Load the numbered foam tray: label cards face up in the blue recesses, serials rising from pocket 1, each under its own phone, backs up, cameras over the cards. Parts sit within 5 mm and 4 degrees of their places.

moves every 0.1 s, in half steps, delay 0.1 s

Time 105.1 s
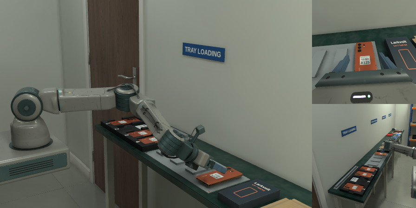C514 R554637565571555545554500416090e471586614

hold
R511522506
R519542513
R519548513
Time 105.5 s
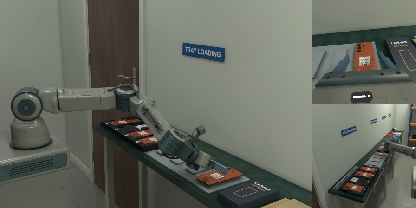C514 R556641566571554545554499416090e471587613

R512542507
R507524505
R503510503
hold
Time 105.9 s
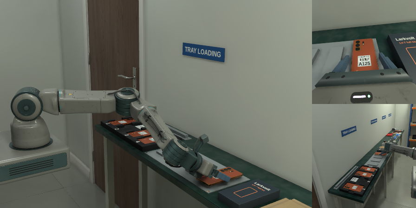C514 R558646567571554545554499416090e471590612

hold
R500500500499500502481
hold
hold
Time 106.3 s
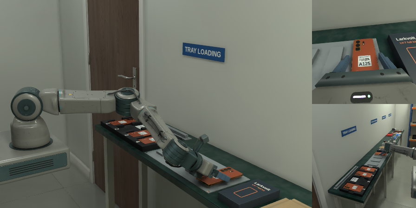C514 R558646567571555545554499416077e471590612

hold
hold
R498498499500500500492
hold
hold
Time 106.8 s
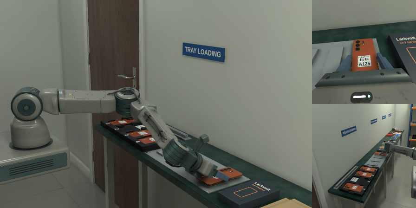C514 R558646567571555545554499416077e471590613

hold
R499472502
R495448509
R478444537
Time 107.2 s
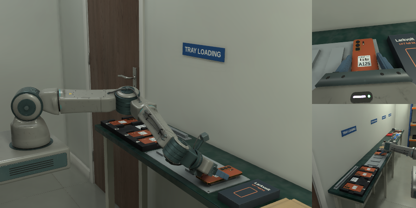C514 R557643567571555545554499416077e471589613

R459464568e481462582
R447482589e476478597
R442492596e469482599
R440500595e460482600
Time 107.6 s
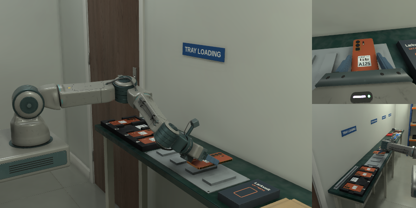C514 R547636584571555544554499416077e466580633

R440500597e455482594
R440500597e450484591
R442500596e445482587
R442500596e440484583
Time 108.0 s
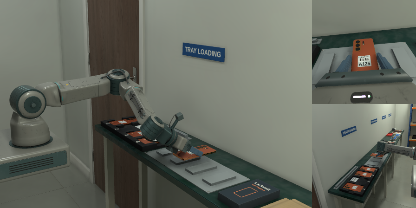C514 R535636604571555544554499416077e455576652

R442500596e432482584
R442498596e427482578
R441498594e422484576
R441500594e417482570
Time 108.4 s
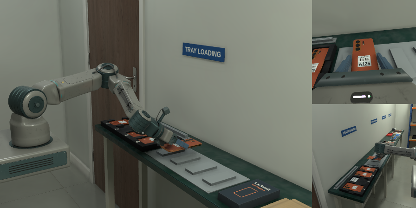C514 R523636624571555544554499416077e440572669

R443500594e413480564
R442500596e406478560
R440498595e402480554
R440498595e398480548
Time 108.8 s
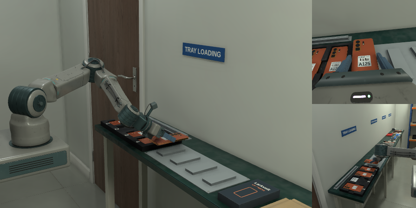C514 R511636645571555544554499416077e420568682

R443500594e396480541
R443500594e395482532
R443498594e393482525
R441498594e391482520
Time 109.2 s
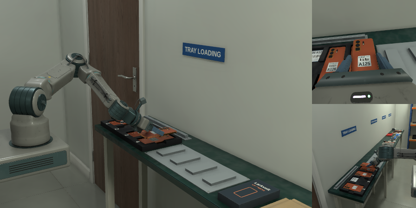C514 R499636665571555545554499416077e398564690

R441500594e391484514
R443500594e396480505
R443500594e403484499
R442498596e405484493
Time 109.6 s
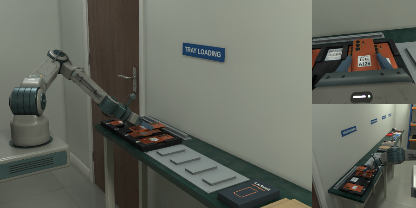C514 R488637682571555544553499415077e381561692

R440498595e408488490
R442502592e410506491
R447506587e408534495
R462518563e430560500
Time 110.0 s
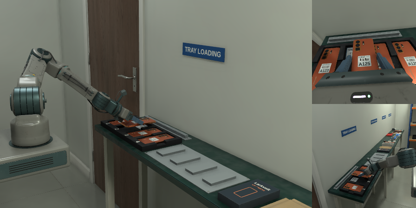C514 R474637704571555544554499416077e357562690

R478528537e452568504
R493522512e482546504
R497508503e491518501
hold
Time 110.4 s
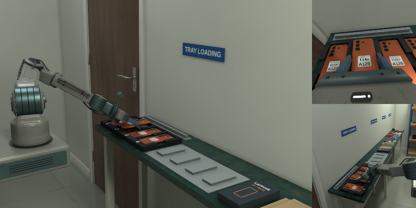C514 R472641709571555545554499416077e351571691

hold
hold
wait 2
R503498499
hold
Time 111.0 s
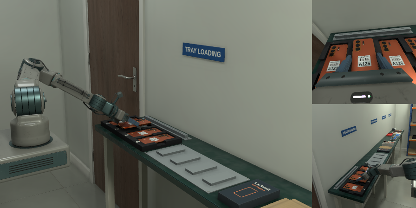C514 R471641709571555545554499416077e351571691

hold
hold
R498500499
R500504500e491512501
R500506500e493522502
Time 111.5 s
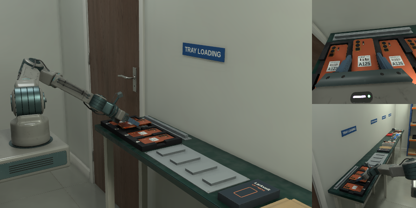C514 R472641709571555545554500416077e351571691

R500508500501500498500e487530502
R498508499e489530500
R498508499e487532500
R500508500e494528500
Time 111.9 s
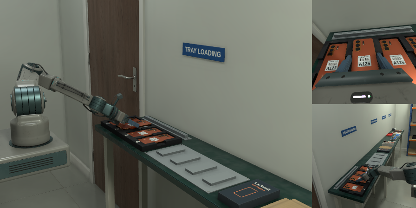C514 R471644709571554545554499416077e349578691

R500508500e494526500
R501508498e494526500
R501508498e498524499
R500510500500500500513e500514500
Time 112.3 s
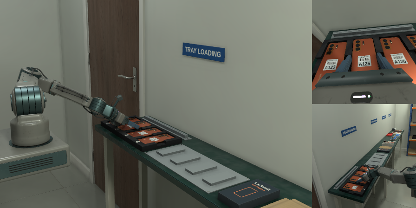C514 R471645709571554545554499416077e348582691

Re500504500
hold
hold
hold
R501500498
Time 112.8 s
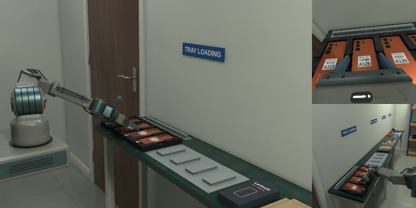C514 R472646709571554545554499416090e348584691

hold
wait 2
R500472500
R498444499e493448495
R488416491e488422487
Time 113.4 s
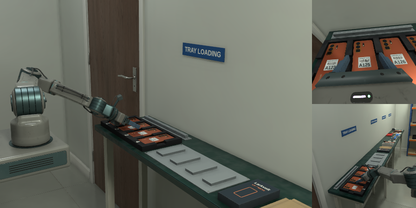C514 R472643709571554545554499416090e348582691

R476404485e475406476
R464400476e463400466
R459408472e458406457
R464428476e464422459
